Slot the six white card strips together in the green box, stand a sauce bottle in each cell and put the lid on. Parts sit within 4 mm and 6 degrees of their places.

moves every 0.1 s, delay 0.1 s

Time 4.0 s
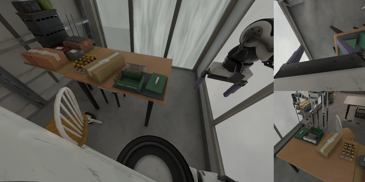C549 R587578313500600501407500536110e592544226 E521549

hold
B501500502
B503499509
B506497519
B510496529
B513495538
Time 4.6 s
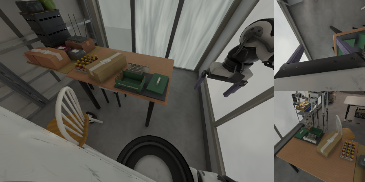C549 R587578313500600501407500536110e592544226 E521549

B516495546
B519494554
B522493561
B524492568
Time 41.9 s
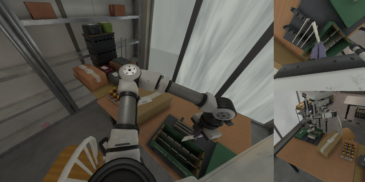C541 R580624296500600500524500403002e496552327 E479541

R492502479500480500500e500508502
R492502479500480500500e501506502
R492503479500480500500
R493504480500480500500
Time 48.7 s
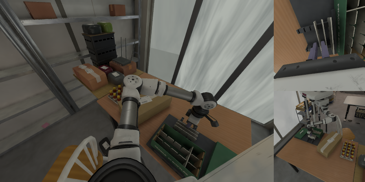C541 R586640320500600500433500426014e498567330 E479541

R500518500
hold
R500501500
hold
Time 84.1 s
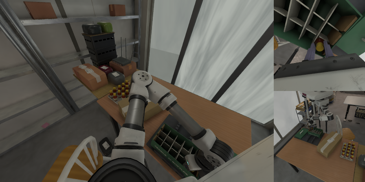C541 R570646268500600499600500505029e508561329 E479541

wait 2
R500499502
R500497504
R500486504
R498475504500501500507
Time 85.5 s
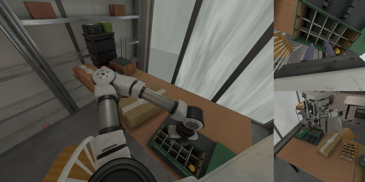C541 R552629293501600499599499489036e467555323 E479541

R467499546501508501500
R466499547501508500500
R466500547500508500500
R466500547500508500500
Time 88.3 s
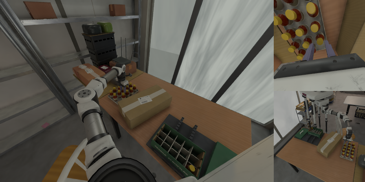C541 R471639403500600500573500432036e447576316 E479541

R501518500
R501523500
R501521500500500499485
R500514500
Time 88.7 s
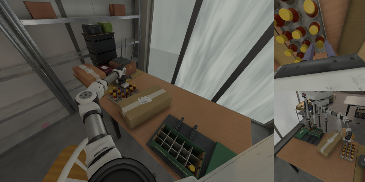C541 R472646403500600500573500432036e447579316 E479541

R500507499500500500500
hold
R500500500
hold
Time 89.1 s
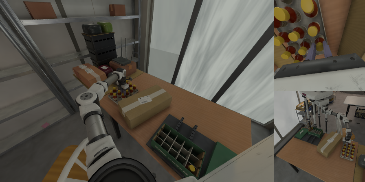C541 R472648403500600500573500432024e447581316 E479541

hold
R500500500500500500496
hold
R500496500
R500478500
R500457500
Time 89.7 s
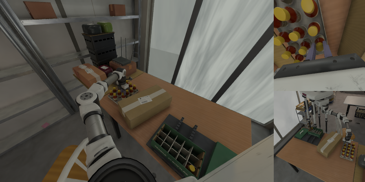C541 R472647403500600500573500432024e447581316 E479541

R501445497500503500500
R504444494500507500500
R508448487500509500500
R513452479499509500500
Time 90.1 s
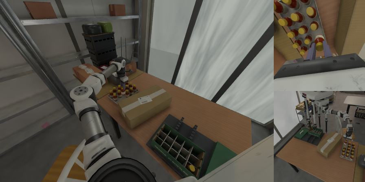C541 R473626401500600501569500428024e446571315 E479541

R519463469499509500500
R524473461500508500500
R527486455500508500500
R529494453499509500500
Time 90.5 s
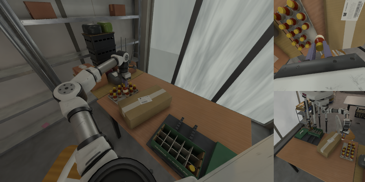C541 R481611388500600501559501420024e440561309 E479541

R529499452499509500500e484500485
R530501452499509499500e486500486
R530501452499508499500e489501489
R530500452499508499500e492499491
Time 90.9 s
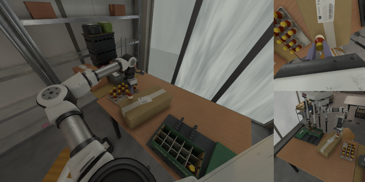C541 R493611368500600500549500413024e433560302 E479541

R530500452499508500500
R530501452499509500500
R530501452500509500500
R529501452500509499500
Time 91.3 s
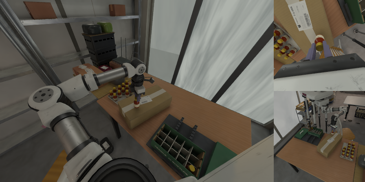C541 R505611349500600500538500407024e431558299 E479541

R530501452499508499500
R530501453499508499500
R530502453499509500500
R530503453499509500500
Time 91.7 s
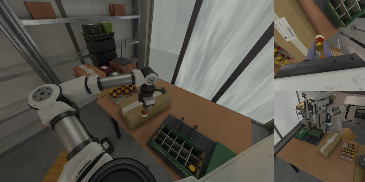C541 R517611329500600500526500403024e432557299 E479541

R530504453500509499500
R529506453500508499500
R528510454499508499500
R526514458499508500500
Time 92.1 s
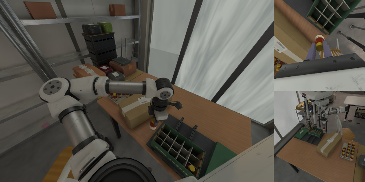C541 R529613309500600500514500401024e438554305 E479541

R520517470499507500500
R512517482500505500500
R505511492
hold
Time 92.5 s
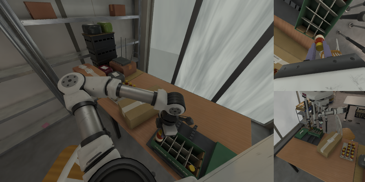C541 R537620298500600500505500400024e447553312 E479541

R500500500
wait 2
R500503501
R500507501
R500510501
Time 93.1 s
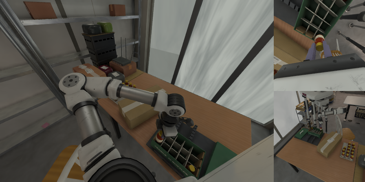C541 R537621298500600500505499400024e448554312 E479541

R500513500
R500520500e501513505
R500527500e502515506
R501531500e503515507
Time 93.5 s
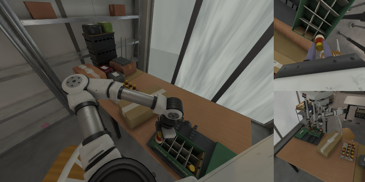C541 R537627298500600500505500400024e448557314 E479541

R500531500
R500530500
R500528500
R500519500
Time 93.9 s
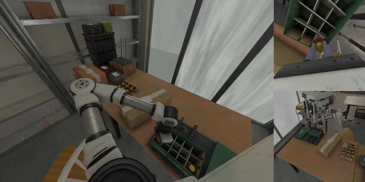C541 R537640299500600500505500400024e450563316 E479541

R500510500
R500503500500500499500
hold
hold
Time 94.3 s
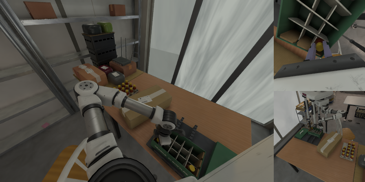C541 R537645299500600500505500400024e451566317 E479541

R500501500499500500510
R500501500499500500505
hold
hold
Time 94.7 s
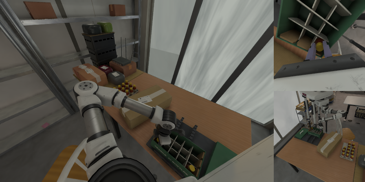C541 R537645299500600499505499400024e451566317 E479541

hold
hold
hold
R503499500
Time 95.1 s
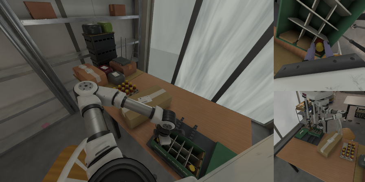C541 R537646299500600499505499400029e450566317 E479541

R505497500
R504486500
R499475503501500500507
R487469514501496500500
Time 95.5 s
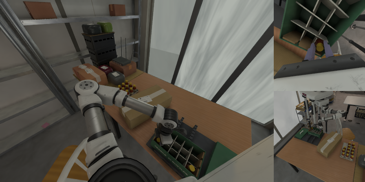C541 R538642298500600499505499400029e452565318 E479541

R476471528500493500500
R468478539500491500500
R464486543500491500500
R463492544500490501500e470504473
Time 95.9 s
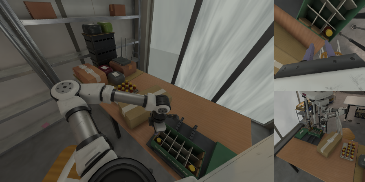C541 R528631311501600500515500401036e440559308 E479541

R462494545500490501500e475505476
R462496545500491500500
R462497545500491500500
R462499545500491501500
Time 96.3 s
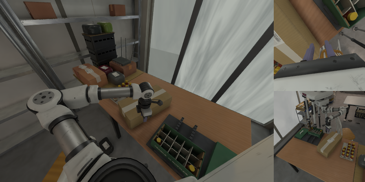C541 R512629329501600499528499404036e429561298 E479541

R462499546500491501500
R462500546501490500500
R462500546501490500500
R462500545501491501500
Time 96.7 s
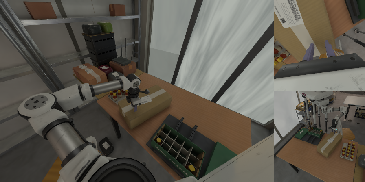C541 R496629348501600499541499409036e425562293 E479541

R462500545500491501500
R462500546500491500500
R462500546501490500500
R463501546501490501500
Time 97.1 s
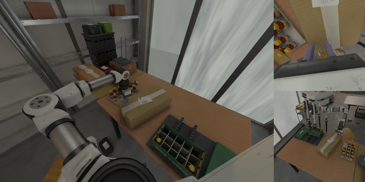C541 R480629367501600499553498415036e426564295 E479541

R463502546501491501500
R463504546501491500500
R463507545501491500500
R464512544501491501500
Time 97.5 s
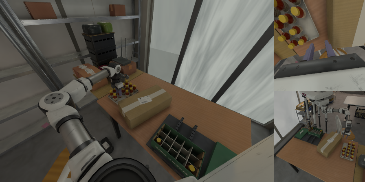C541 R464630386501600499564499423036e431567301 E479541

R467516542501491501500
R476520531501493501500
R487521518501495501500
R496514508
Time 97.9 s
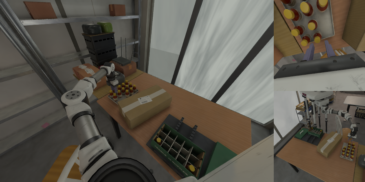C541 R452637400500600500572499431036e439572310 E479541

R499505503500499500500
hold
hold
hold
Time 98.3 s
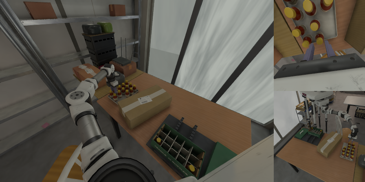C541 R451639401501600500573499432036e441574312 E479541

hold
R501509500
R501518500
R501523500
R500520501501500500485
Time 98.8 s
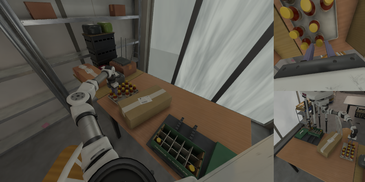C541 R451644401500600500573499432036e441576312 E479541

R500513500
R500506500
hold
hold
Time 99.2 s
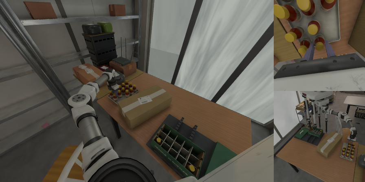C541 R452649401500600500573500432029e441579312 E479541

hold
R500500500
R500500500500500500496
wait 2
R500478500
R500456499
R502442497
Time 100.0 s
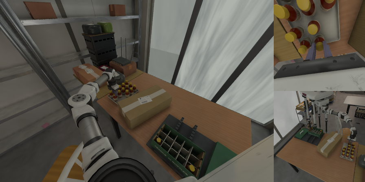C541 R452646401500600500573500432024e441578312 E479541

R506444492
R514448485499500500500
R520454476
R528464467
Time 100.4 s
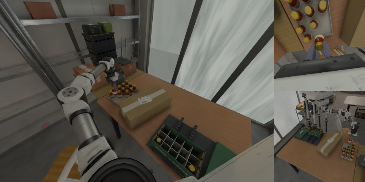C541 R454623398500600500573500432024e439566309 E479541

R532475461
R536485457
R537492455
R538497455
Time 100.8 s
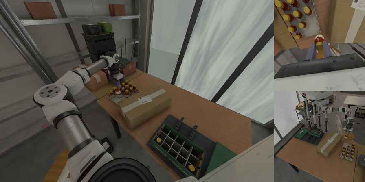C541 R467612383500600500573500432024e432557300 E479541

R538500455500499500500
R539501455
R539501454e494496490
R539500455
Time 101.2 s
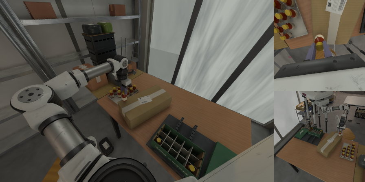C541 R482611365499600501574501432024e428553293 E479541

R538500455499500499500
R539500455
R539500455
R539501455
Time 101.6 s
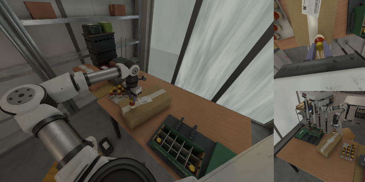C541 R498611346500600500574500432024e427550290 E479541

R538501455e506507512
R538501456e508510516
R538501456e514502518
R538502456
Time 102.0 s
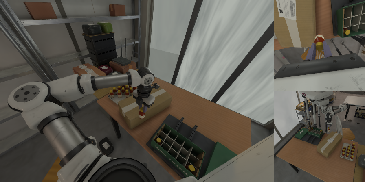C541 R514611328500600500574500432024e430550294 E479541

R539503455e523499525
R538505456e526506530
R538506456e533502531
R537510457500499499500e539494528
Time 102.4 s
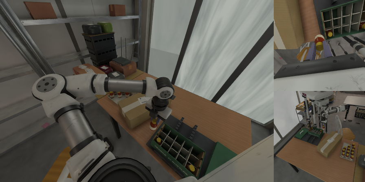C541 R529612309500600500574500432024e440549304 E479541

R534513460e543500529
R525516470e535512527
R516516482e525515520
R507511492
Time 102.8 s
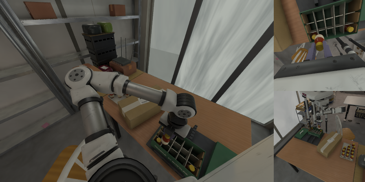C541 R543617293500600500574500433024e456550316 E479541

hold
hold
hold
R500500500
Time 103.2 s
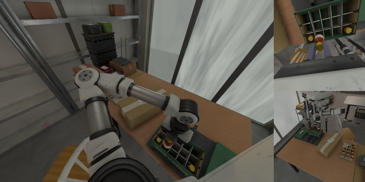C541 R545620291501600500574500433024e459552318 E479541

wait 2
R500503500
R500507500
R500511500
R500514500
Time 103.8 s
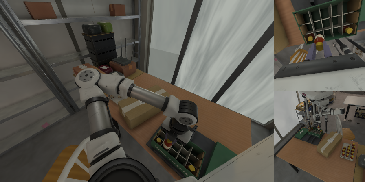C541 R545622291500600500574500433024e459553319 E479541

R500520500
R500526500
R500531500
R499532500
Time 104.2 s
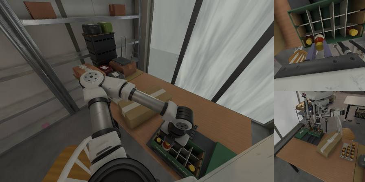C541 R545632291500600500574500433024e460556320 E479541

R500530499
R500527500
R500519500
R500510500
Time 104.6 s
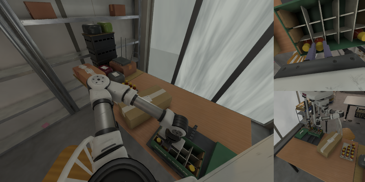C541 R545644291500600500574500433024e463562323 E479541

R500503500
hold
hold
R500501500500500500510
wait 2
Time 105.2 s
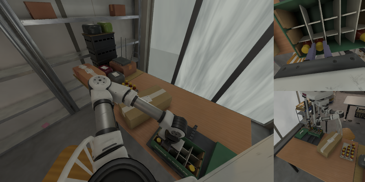C541 R545645291500600500574500433024e463563323 E479541

hold
hold
hold
R500493500
R500481500
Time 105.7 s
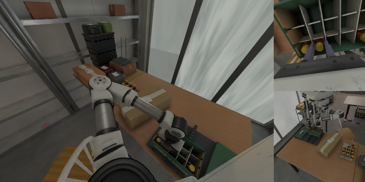C541 R545646291500600500574500433034e464563323 E479541

R495471508500500500503e485487490
R488469523e470489483
R480474537
R476482545
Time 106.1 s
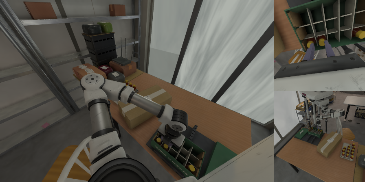C541 R542636295501600500574500433034e457559319 E479541

R474489548
R474493550
R474495550
R474496550
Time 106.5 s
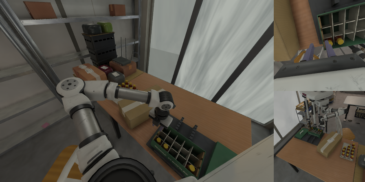C541 R532630314501600500574499433037e443558310 E479541

R473497550
R473498550
R474499549500501501500
R474500549
